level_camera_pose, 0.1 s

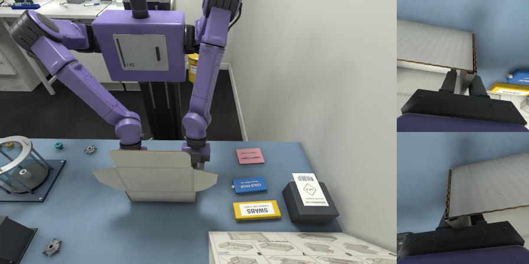R -218 633 350, 0 91 -42, 100 -1 -1, 30. L -1 612 353, -1 89 -46, 100 0 -3, 30. Base. Camera 655, 1 73 68, 100 -2 0
R445658337500591458600499499030 L500653338499589454600500497030 B500500500

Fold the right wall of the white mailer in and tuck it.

R445655337499589454600500499033 L500653338499589455600500497030
